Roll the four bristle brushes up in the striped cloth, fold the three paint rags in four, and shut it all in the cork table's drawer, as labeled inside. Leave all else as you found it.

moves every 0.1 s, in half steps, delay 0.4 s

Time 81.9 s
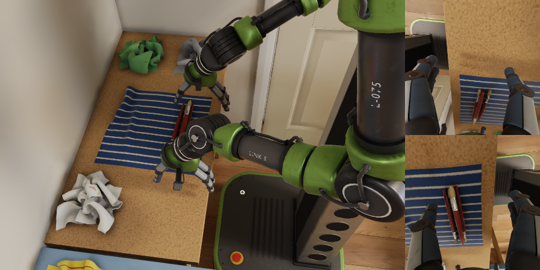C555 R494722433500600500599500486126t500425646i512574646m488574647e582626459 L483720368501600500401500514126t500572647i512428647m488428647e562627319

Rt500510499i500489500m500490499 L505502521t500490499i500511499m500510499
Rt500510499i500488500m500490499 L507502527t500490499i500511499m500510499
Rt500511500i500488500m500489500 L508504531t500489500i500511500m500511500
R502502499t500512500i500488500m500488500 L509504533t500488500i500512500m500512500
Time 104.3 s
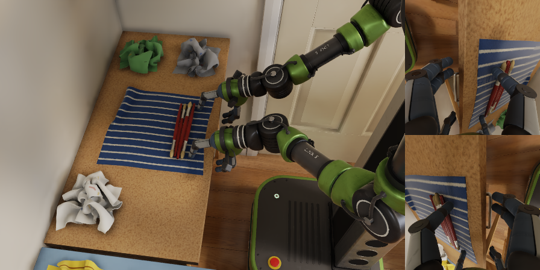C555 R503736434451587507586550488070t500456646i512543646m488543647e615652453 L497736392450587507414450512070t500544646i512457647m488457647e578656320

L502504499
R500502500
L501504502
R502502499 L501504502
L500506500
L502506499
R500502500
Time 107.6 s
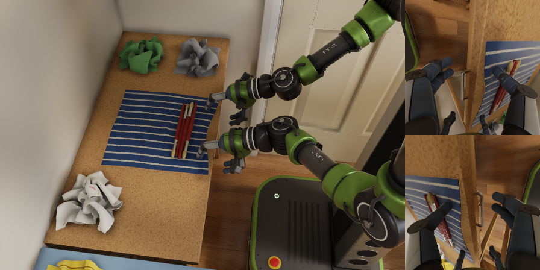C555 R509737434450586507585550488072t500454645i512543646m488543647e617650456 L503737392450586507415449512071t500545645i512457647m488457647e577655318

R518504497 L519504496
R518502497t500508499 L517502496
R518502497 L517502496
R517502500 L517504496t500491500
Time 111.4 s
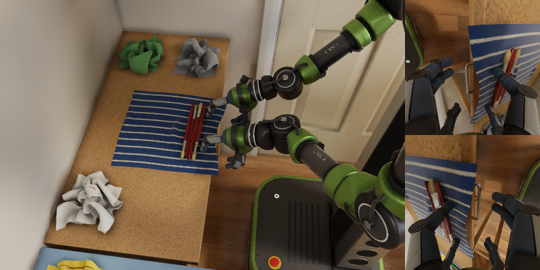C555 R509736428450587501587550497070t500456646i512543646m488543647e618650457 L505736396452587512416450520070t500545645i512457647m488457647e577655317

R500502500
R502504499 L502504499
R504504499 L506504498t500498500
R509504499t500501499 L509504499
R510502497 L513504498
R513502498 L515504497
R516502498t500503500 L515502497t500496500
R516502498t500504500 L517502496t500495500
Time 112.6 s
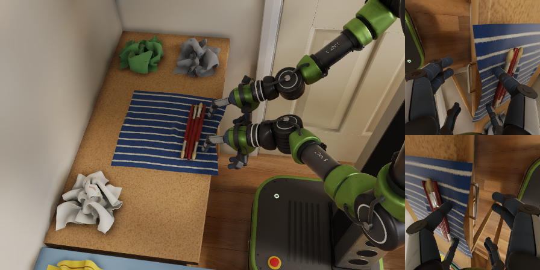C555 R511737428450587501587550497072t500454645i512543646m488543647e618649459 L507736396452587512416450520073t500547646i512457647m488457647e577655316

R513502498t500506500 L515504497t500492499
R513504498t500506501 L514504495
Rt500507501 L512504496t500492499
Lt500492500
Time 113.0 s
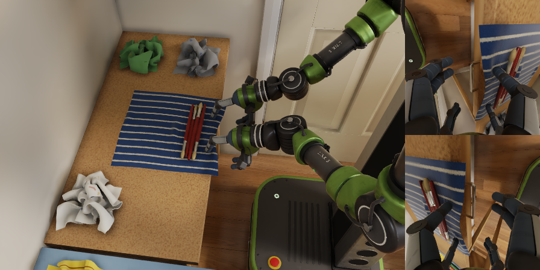C555 R513737428450587501587550497072t500454645i512543646m488543647e619649461 L509737396452587512416450520072t500546646i512457647m488457647e577655315

Rt500509500 Lt500492500
Lt500492500
Rt500510500 Lt500491500
Rt500510500
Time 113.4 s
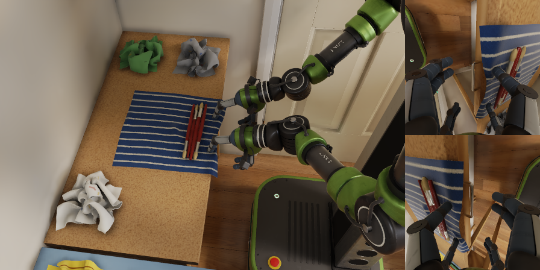C555 R515737428450587501586550497073t500453646i512543646m488543647e619648462 L510737396452587512416450520071t500545645i512457647m488457647e577655314

R506502501t500504500i500496500m500496500 Lt500495501i500504500m500504500
R507500503500502500500t500501500i500488500m500488500 L504500495500498500500t500498501i500512500m500512500
R508496504500502503500t500499500i500488500m500488500 L504496492501498504500t500499500i500512500
R507490507500506507500i500489500m500489500 L505492489500496507500t500499500i500507500m500507500
R507486510503508510500t500510499i500497499m500497499 L505488487503494510500t500489499i500504499m500504499
R504484509502508513500t500503500i500497500m500497500 L502486486502492513500t500497500i500503500m500504500
R501488512502508513500t500510500i500498500m500498500 L498488487503492515500t500490500i500504500m500504500
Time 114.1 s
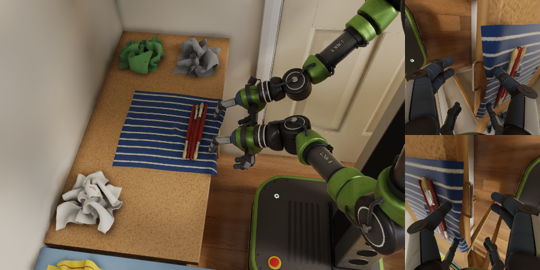C555 R515737428450586501586550497070t500453646i512539646m488539647e619648463 L511736396452587512416450520068t500546646i512461647m488461647e577655314

R496492512500506514500t500512500 L495492489503494515500t500495500i500503500m500504500
R495496513502506516500 L490496490503494515500t500482497i500512498m500512497
R492500513502504516500t500506499i500494499m500494499 L489500488503494515500t500495500i500501500m500501500
R490502514502504516500t500516495i500485496m500485496 L486500488503494518500
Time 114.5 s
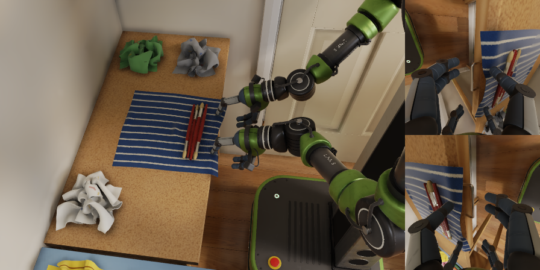C555 R516735429446584504584554494056t500458645i512530646m488530646e619648465 L511735394447584511418446517053t500539645i512469646m488469646e576655313

R489502515502506516500t500504500i500498500m500497500 L485502486503496518500t500502501m500495501
R489502515502506516500t500500501i500505501m500505501 L484502487502496516500
R492502513502504513500 L487504489502496513500
R493500510503502510500i500505501 L489502491503496510500m500499500
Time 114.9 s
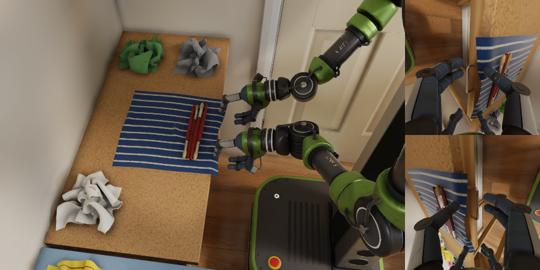C555 R515734431439579506579561492042t500468645i512527646m488528646e618648466 L510734392440579510422439513033t500527644i512477646m488477645e576655313

R493500507 L491502494
R491498504501502504500 L489500498
R488500504 L487498502
R484500502 L484498502
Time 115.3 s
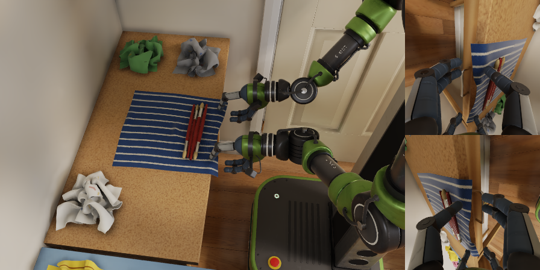C555 R513734434433573509573568490037t500472645i512526646m488526646e617649464 L507734390433573510428432511040t500530645i512473646m488473646e575655315

R482500503 L481498501
R480498502 L481498501
R480496502 L481498501
R482494503 L482496503
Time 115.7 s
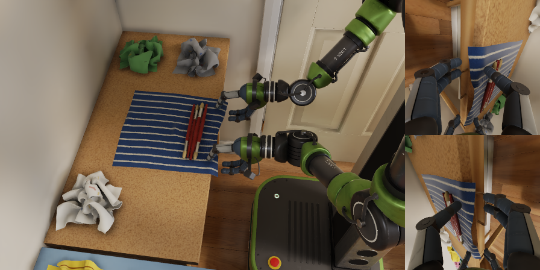C555 R512734435431571510571570490039t500471645i512528646m488528646e617649463 L505734389431571510429430509040t500530645i512473646m488472646e575655316

R487488502 L487490502
R493484500 L491484501
R497480500 L497480500
R499480498 L499480498
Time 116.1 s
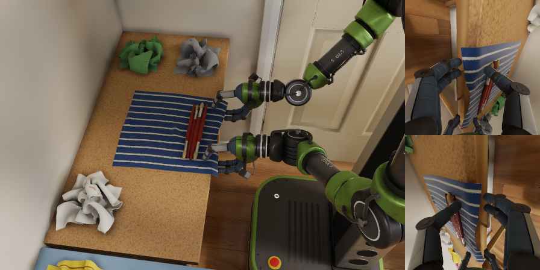C555 R509734435431571510571570490039t500471645i512528646m488528646e617650460 L502734390431571510429430509040t500530645i512473646m488472646e576655317

R500478500 L502478499
R500480500 L500478500
R502482499 L500482500
R502486499 L500486500
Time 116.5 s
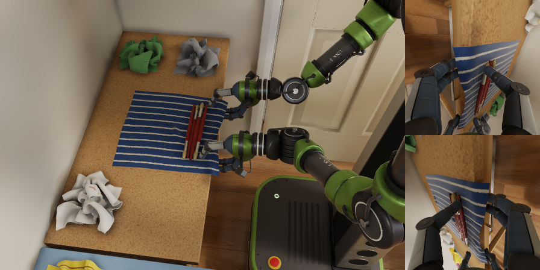C555 R507732436431571510571570490040t500471645i512528646m488528646e617650459 L500732390431571510429430509040t500530645i512473646m488472646e576655317

hold
hold
R500498500 L502498499
hold
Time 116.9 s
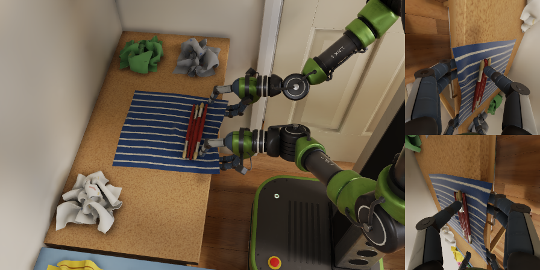C555 R507729436431571510571570490040t500471645i512528646m488528646e619649460 L500729390431571510429430510040t500530645i512473646m488472646e577655315

hold
R500496500t500504500i500496500m500496500 L499496498t500497500i500504500m500504500
R497494500 L497494500t500496500
R496492501t500504500i500495500m500495500 L496492501t500496500i500504500m500504500
R496492501t500504500i500496500m500495500 L496494501t500496500i500504500m500504500
R496494501t500504500i500496500m500496500 L496494501t500496500i500504500m500504500
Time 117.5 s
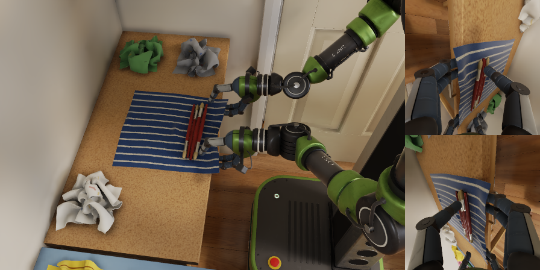C555 R507728436431571510571570490040t500471645i512528646m488528646e620649460 L500728390431571510429430509040t500530645i512473646m488472646e577655315

Rt500504500i500496500m500496500 Lt500496500i500504500m500504500
Rt500504500i500496500m500496500 Lt500496500i500504500m500504500
Rt500504500i500496500m500496500 Lt500496500i500504500m500504500
Rt500504500i500496500m500496500 Lt500496500i500504500m500504500
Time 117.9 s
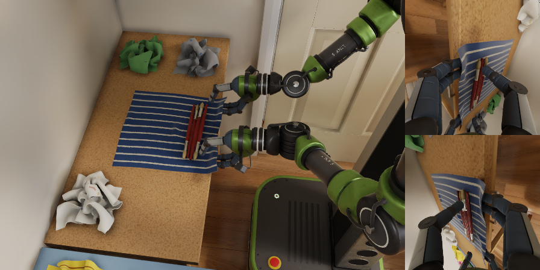C555 R506727436431571510571570490030t500476645i512523646m488523646e620649459 L500727390431571510429430509032t500525645i512477646m488476646e578655314

Rt500504500i500496500m500496500 Lt500496500i500504500m500504500
Rt500504500i500496500m500496500 Lt500496500i500504500m500504500
Rt500504500i500496500m500496500 Lt500496500i500504500m500504500
Rt500504500i500496500m500496500 Lt500496500i500504500m500504500
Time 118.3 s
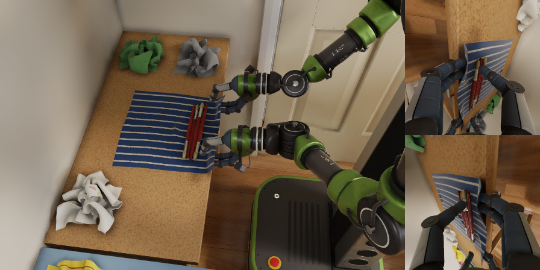C555 R506726436431571510571570490021t500481645i512518646m488519646e620649459 L499726390431571510429430509022t500521645i512481646m488481646e578655314

Rt500504500i500495500m500495500 Lt500496500i500504500m500504500
Rt500504500i500495500m500495500 Lt500496500i500504500m500504500
Rt500504500i500495500m500495500 Lt500496500i500504500m500505500
Rt500504500i500495500m500495500 Lt500496500i500504500m500505500
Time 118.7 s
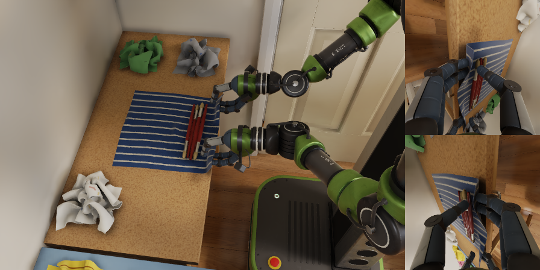C555 R506726436431571510571570490012t500485645i512514646m488514646e620649459 L499726390431571510429430509013t500516645i512486646m488486646e578655314

Rt500504500i500495500m500495500 Lt500496500i500505500m500505500
Rt500504500i500495500m500495500 Lt500496500i500505500m500505500
Rt500505500i500495500m500495500 Lt500496500i500505500m500505500
Rt500506499i500494499m500494499 Lt500495500i500505500m500506500
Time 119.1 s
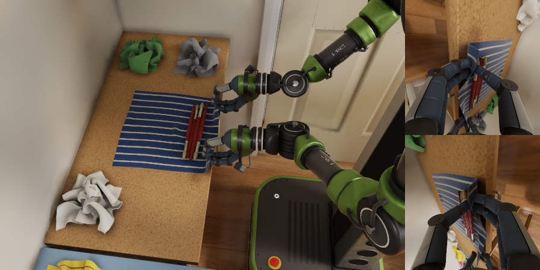C555 R506726436431571510571570490002t500490645i512509647m488509647e620649459 L499726390431571510429430509004t500511645i512490646m488490646e578655314

Rt500506498i500495498m500495498 Lt500494500i500506500
Rt500515492i500488494m500487494 Lt500493497i500506497m500506497
Rt500522488i500482491m500482491 Lt500484492i500513494m500514493
Rt500524486i500481490m500480490 Lt500477487i500519490m500521490
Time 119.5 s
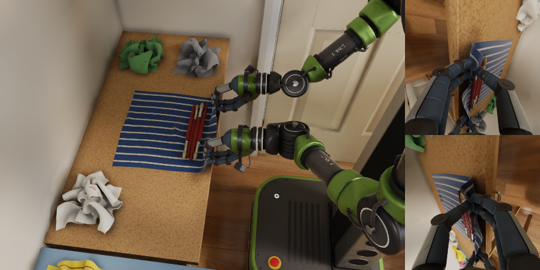C555 R506726436431571510571570490000t500492647i512505648m488506648e620649459 L499726390431571510429430509000t500508646i512495647m488494648e578655314

Lt500476486i500520490m500522489
hold
hold
hold
R497496500499500496500 L497498500499500496500
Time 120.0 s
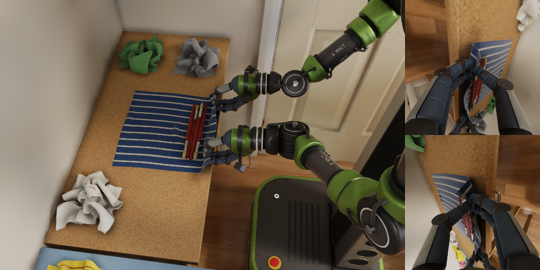C555 R506726436431571510571570490000t500494646i512503647m488505648e620649459 L499726390431571510429430509000t500507646i512497647m488494648e578655314

R494494502499500491500 L494494499499500491500
R490490503497500482500 L489490498497500482500
R486488505497500475500 L484488499497500478500
R482484503496500473500 L481484501496500473500
R480484502498500472500 L480484502496500473500
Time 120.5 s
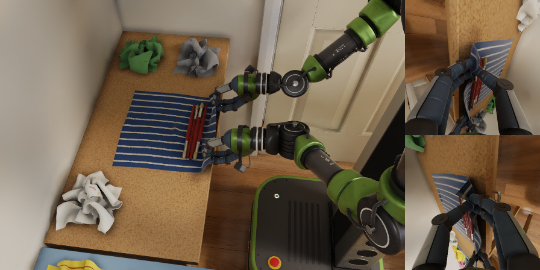C555 R506726436431572510571570490000t500494646i512503647m488505648e620649459 L499726390431572510429430510000t500507646i512497647m488495648e578655314

R478484503496500473500 L477486502496500471500
R475486503495500472500 L477488502496500471500
R473488504495498472500 L475488503496500471500
R472490502496498471500 L475490503496500473500
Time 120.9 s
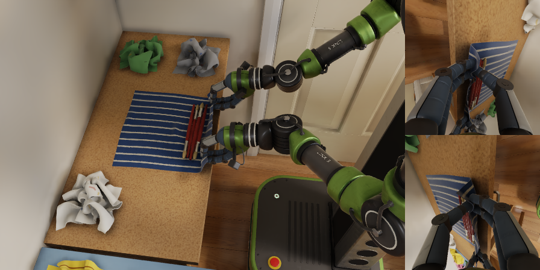C555 R504725437441581509580559489000t500494646i512503647m488505648e621649455 L497725390441580508420440511000t500507646i512497647m488495648e580655315

R472492502496498471500 L473492504496500473500
R474494501496498471500 L471494504498500472500
R472496502496498471500 L471494504496500471500
R471498501496498471500 L471496504496502471500
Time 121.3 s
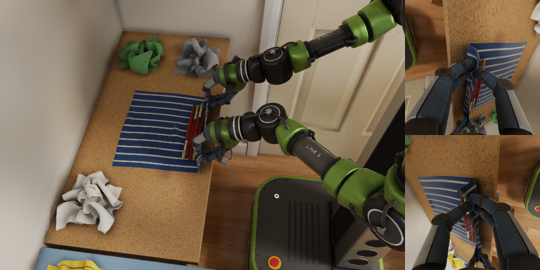C555 R500723437453588507587548487000t500494646i512503647m488505648e619650451 L494723390453588506413453512000t500507646i512498647m488495648e581655317

R471500501496500471500 L471498504496502471500
R471500501495500469500 L471500504496500471500
R471500504494500470500 L469500505496500471500
R471500504495498472500 L471502504495500472500
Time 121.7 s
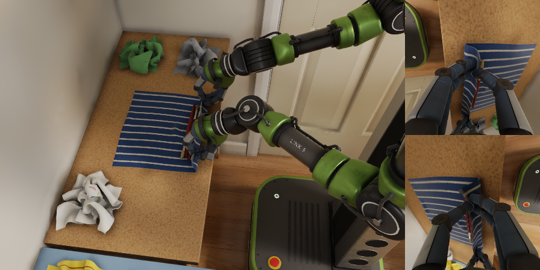C555 R496722438467594505594533487000t500494646i512503647m488505648e613653447 L489722391467594504406467512000t500507646i512498647m488495648e579656323

R471502504495500472500 L469502505495500472500
R471502504498500472500 L471504504495500472500
R473502504497500475500 L473502504497500475500
R480502502498500480500 L480500502499500481500
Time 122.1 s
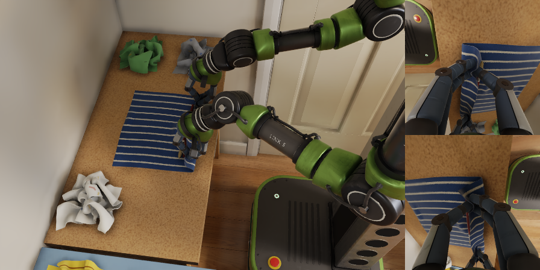C555 R491723438484599502598516486000t500494646i512503647m488505648e602655444 L485723392483599502402483513000t500507646i512498647m488495648e574657330

L488500501499500488500
hold
hold
hold
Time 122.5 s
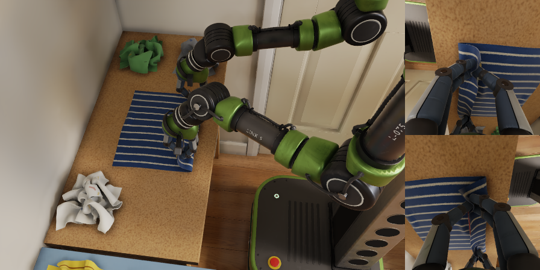C555 R487723439499600500599501486000t500494646i512503647m488505648e590657443 L480723392499600500401499514000t500507646i512498647m488495648e565657337

L502498499
R500498500
R497498500 L499498498
R493498500499500498500 L494500499499500498500
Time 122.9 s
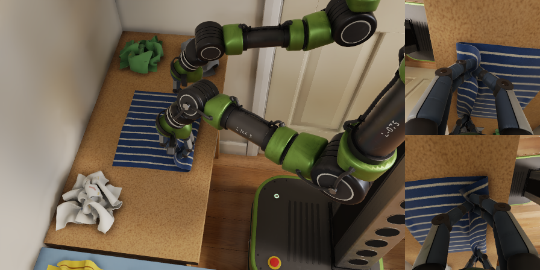C555 R485724439504600499599495486000t500494646i512503647m488505648e586657442 L479724393504600500401504514000t500507646i512498647m488495648e562656339

R488500501 L488500501
R482500503499502496500 L480500502499500496500
R476502505501502494500 L475500503499500496500
R473502504500502493500 L473502504500500493500
